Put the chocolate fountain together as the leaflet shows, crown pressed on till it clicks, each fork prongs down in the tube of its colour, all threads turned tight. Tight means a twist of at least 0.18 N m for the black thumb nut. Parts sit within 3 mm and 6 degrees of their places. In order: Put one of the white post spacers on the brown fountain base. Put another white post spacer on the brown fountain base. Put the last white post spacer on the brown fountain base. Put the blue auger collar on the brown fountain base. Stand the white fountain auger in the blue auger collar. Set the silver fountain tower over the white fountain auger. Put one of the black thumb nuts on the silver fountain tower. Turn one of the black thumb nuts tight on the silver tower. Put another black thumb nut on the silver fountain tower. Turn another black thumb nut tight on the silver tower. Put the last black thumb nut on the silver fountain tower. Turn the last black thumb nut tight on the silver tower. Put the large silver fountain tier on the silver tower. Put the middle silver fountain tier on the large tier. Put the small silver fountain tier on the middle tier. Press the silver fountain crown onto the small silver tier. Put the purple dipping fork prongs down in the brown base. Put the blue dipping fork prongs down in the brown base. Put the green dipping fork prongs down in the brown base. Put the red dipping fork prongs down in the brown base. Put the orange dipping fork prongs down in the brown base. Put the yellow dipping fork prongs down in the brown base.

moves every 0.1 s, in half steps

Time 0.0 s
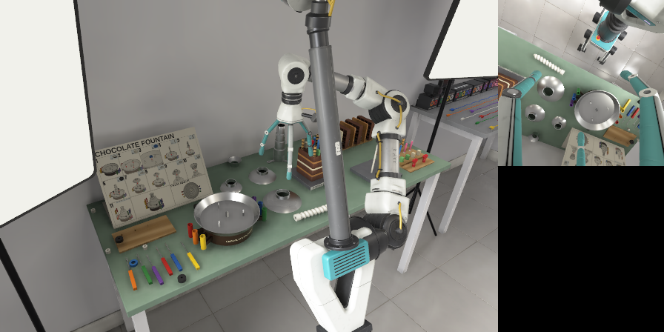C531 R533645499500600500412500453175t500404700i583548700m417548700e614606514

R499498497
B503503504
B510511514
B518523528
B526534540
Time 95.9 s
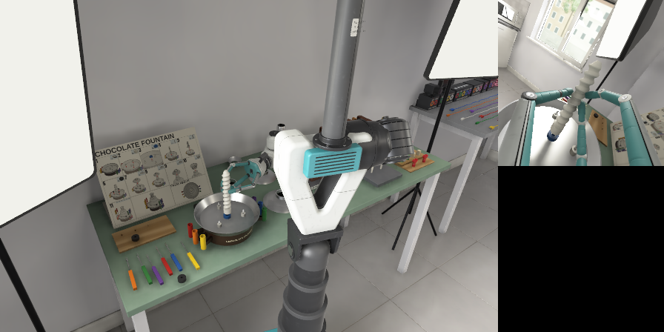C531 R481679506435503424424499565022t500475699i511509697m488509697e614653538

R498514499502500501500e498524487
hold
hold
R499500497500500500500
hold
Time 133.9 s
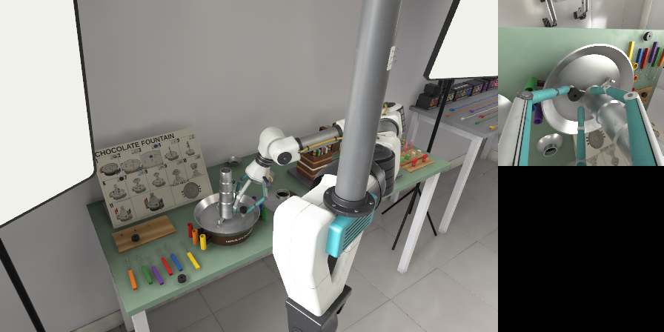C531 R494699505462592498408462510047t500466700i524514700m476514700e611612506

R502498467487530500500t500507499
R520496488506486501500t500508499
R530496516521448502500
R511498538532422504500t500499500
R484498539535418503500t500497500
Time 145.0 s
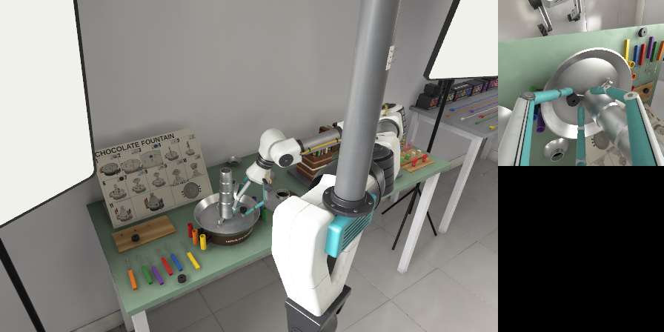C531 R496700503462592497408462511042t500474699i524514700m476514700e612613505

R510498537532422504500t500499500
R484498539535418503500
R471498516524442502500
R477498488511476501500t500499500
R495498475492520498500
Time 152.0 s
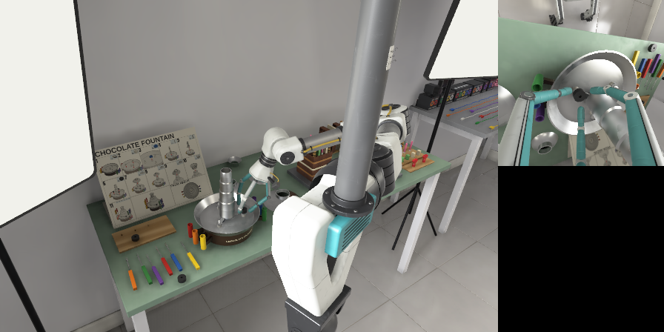C531 R498700506462592497408461492043t500472700i524514700m476514700e615613504

hold
hold
hold
R499504497507486490500t500505500i496498500m504498500e481494510
R497510496512470482500t500506499i493496498m507496498
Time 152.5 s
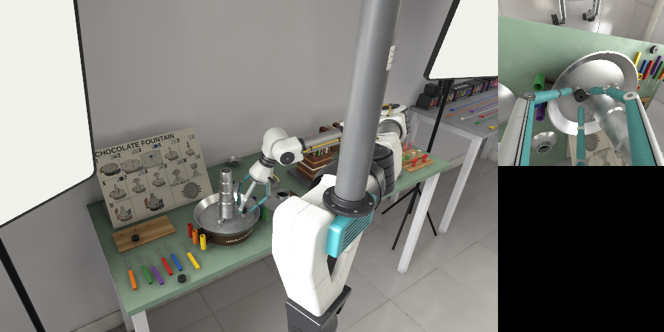C531 R498700506464593497408464488039t500474699i522513699m478513700e614613504

R492510498513458475500t500502500i498499500m502499500
R492506498510452473500t500503499i496498499m504497499
R494502499509454475500t500510498i488493497m512493497
R495500497507458479500t500502500i498499500m502499500
R497498496505472487500t500506499i492495498m508496498
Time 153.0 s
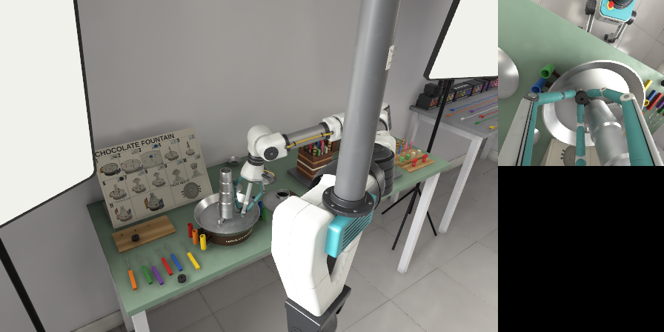C531 R498702506482598495412481456025t500481698i516510698m483508698e602613510

R499498497t500511496i483489494m517492494
Rt500514495i481488492m519490492
R502498496501502498500m519491493
R500498496498522499500t500511497
R500498496498546499500t500510497
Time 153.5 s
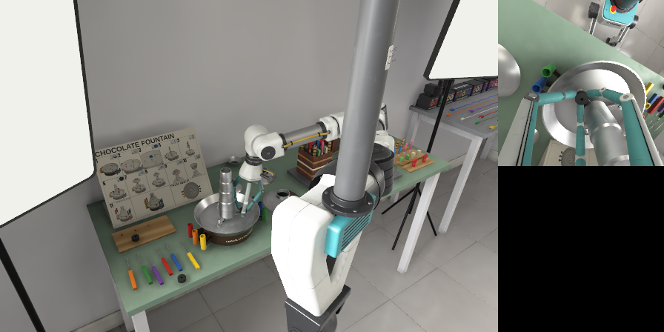C531 R498702506484599495411483459021t500483697i515509698m485507698e599613510

R500498496496562500500
R501498494496570500500t500512496i480489492m519491493
R501498494494572499500t500514495i477488490m521489491
R501498494494572499500
R501498494493570501500i476489490m520488491e503496499
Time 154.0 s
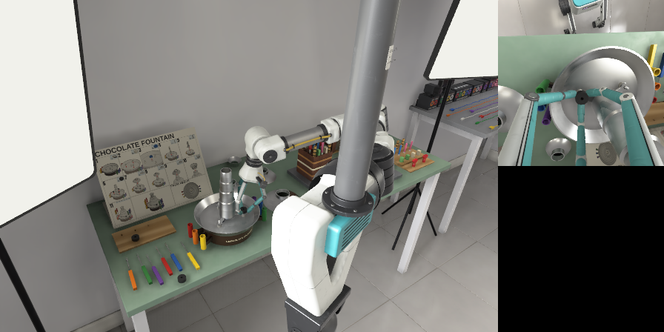C531 R498703506483599500402483509021t500484697i516508698m487508698e600614510

R500498496495566502500t500510497i482491493m515491494
R500496496496548500500t500503499i494497498m505497498
R500496496497526501500t500499500i500501500m499500500
Rt500499500i500501500m498500500
R500498496502498501500t500499500
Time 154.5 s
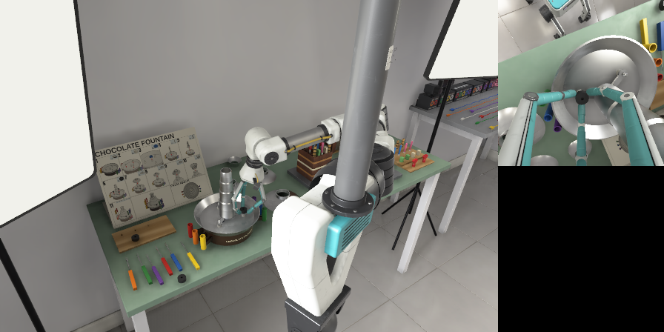C531 R498702506483599502408483534025t500482697i518509698m485510698e600614510

R499498497504472505500m499499500
R501498498506442506500i499501500
R500498500508418502500
R500498500509404496500m501500500
R497496501509402496500t500501500i500499500
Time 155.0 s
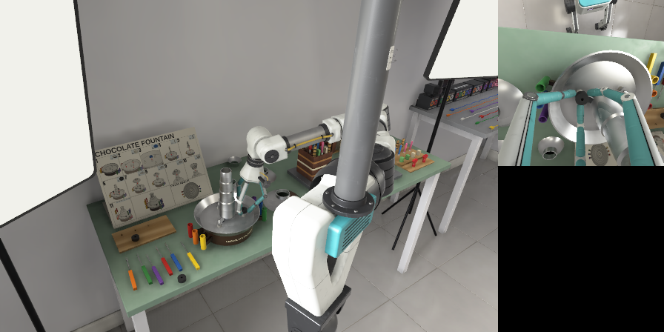C531 R498703506482598498403482486026t500481697i518511699m483509698e601613510

R498496499508408498500t500498502i502500501m498503501
R498496499506436501500t500496502i500500501m499501501
Rt500505499i490495497m509495498
R499498497t500515495i479488492m520488493
Rt500500501i501501501m498501501
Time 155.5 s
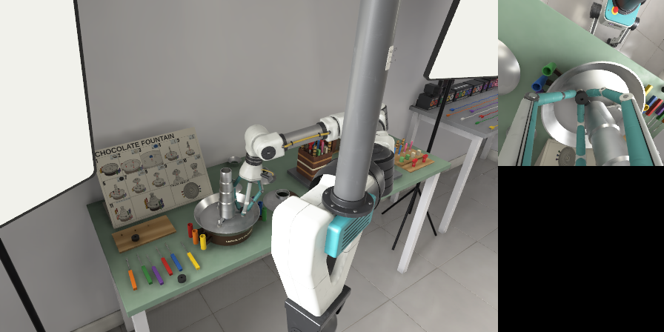C531 R498702506483598495414483452024t500481699i517510699m485508699e600613510

Rt500502500i495497499m504498499
Rt500509497i485492495m514493495
Rt500518493i475486489m525487489
R499498497500502500500i475486489m525487489
R500498496498516499500
R500498496498530499500i475485489
R500498496496542498500e503498499
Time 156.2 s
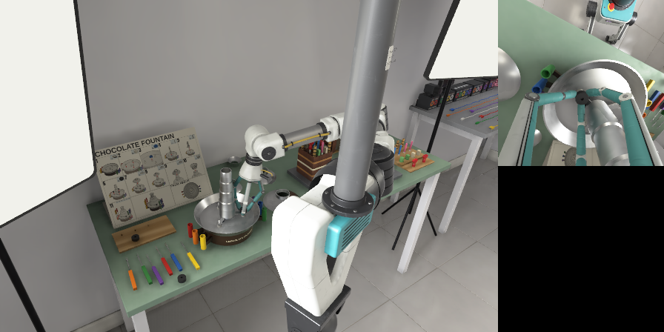C531 R498703506483598496409483462021t500484698i516508699m487508698e600613510

R501498494496546498500i474487489m523487490
R501496494496548500500
R501498494496548500500i473489489m522486490
R501498494496548500500
R501496494496548500500
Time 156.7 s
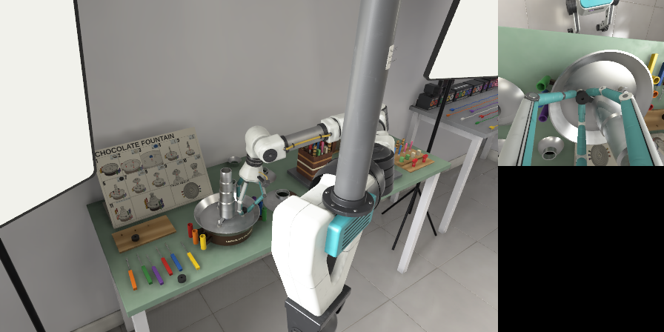C531 R498703507483599499402483496021t500484697i517508699m488509698e600614510

R499496493496548500500
R499496493497548501500t500515495i472490489m521485490
R499498493497548501500
R498498495497546501500i470492489m520482490
R497496496497532501500e500496500
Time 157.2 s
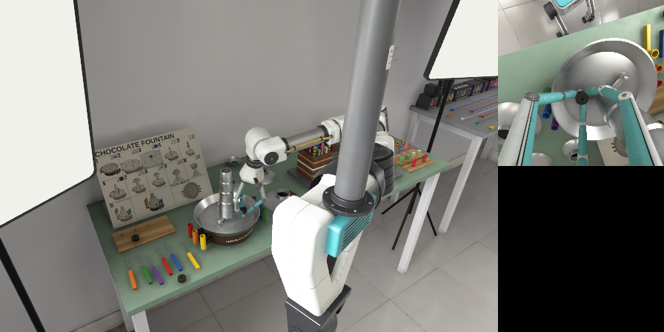C531 R498703506483599502406483530021t500484697i517505699m489511698e600615510

Ri469496489m519479490
R499496497
R499498497500504500500i468499489m518478490
hold
R499498497500502500500i468500489m518477490
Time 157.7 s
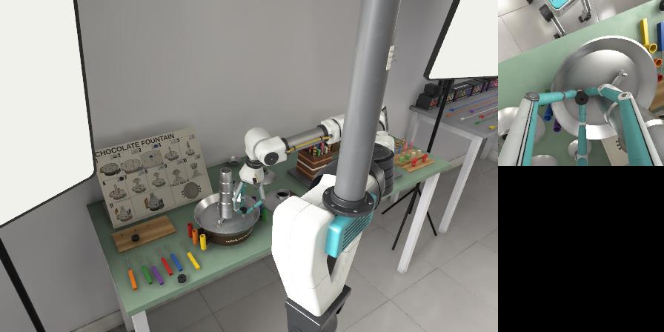C531 R498703506483599503407483534021t500484697i517505699m488511698e600614510

hold
Rt500508498i485497496m510489496
Rt500500499i500499500m501500500
Rt500499500i501500500m500501500
Rt500499500i501501500m499501500
Rt500499500i501502500m498500500
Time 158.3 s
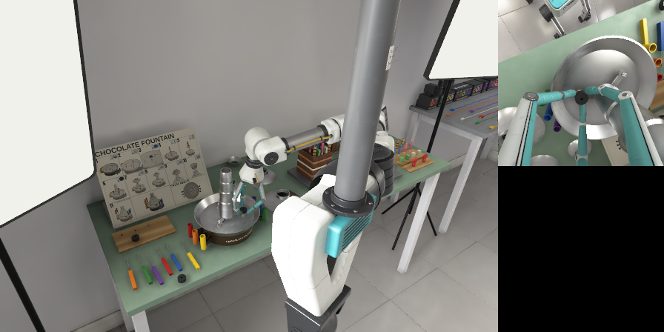C531 R498702506483599503408483534026t500481698i519505699m486512699e600614510

Rt500499500
hold
hold
R502496496502484501500
R502498496504456505500
R502498496506430506500i501501500m498501500
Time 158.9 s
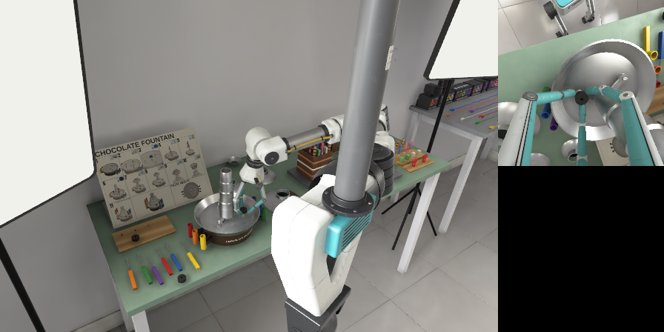C531 R498703506482598501404482520027t500480698i520506699m485512699e601614510

R501498498509410500500t500499501i501503500m497501500
R498496499511404497500m497500500
R497496501511402497500
R498496499507422499500t500502501i495500500m502496500e496490503
R499498497504452500500t500503501
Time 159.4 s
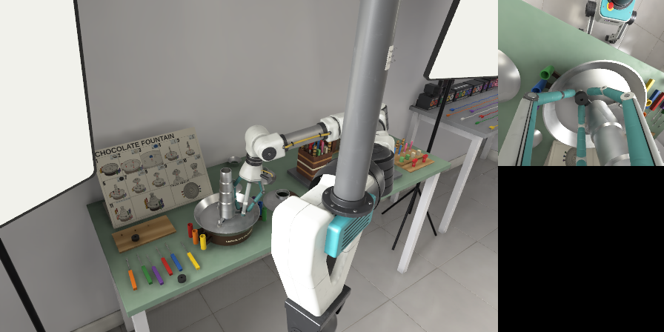C531 R498702506483598496411483457027t500481699i518509699m483511699e600613510

R499498497t500503501
Rt500503499i496498499m504498499
Rt500510496i487493495m513493495
Rt500517494i479488492m521489492
R499498497500506500500t500517494i478488491m521488491
R499496497498516499500
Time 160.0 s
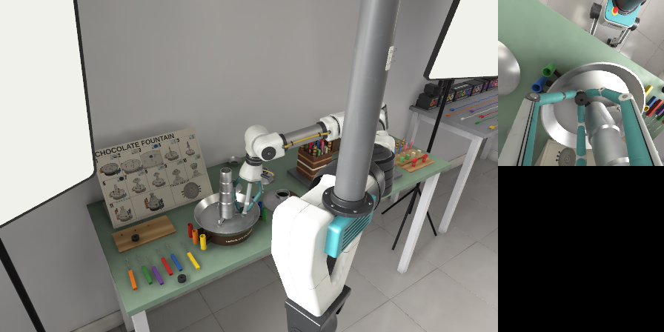C531 R498703506484599495414483453022t500483698i515508699m485509698e599612510

R500496496498524499500
R500496496498530499500t500515495m520487492
R500496496498530499500i478491492
R500496496497532501500t500517494i475490490m521484490
R500496496497532501500i474491490m521483490
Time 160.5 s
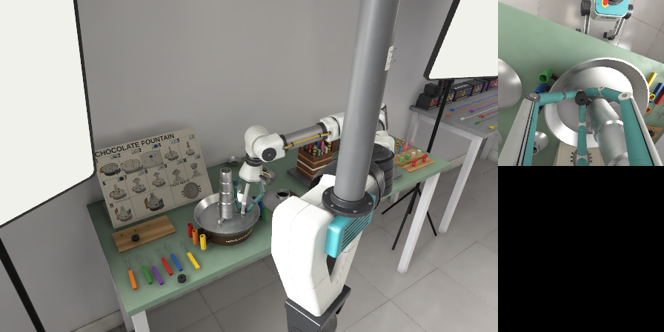C531 R498703506483599497406483472021t500484698i517505698m487511698e600613510

R500496496497532501500i473493490m520482490
R501496494498532499500i472494490m519480490
R501496494498532499500i471495490m518479490
R500496496497532501500
R500496496497532501500i470496489m517478490
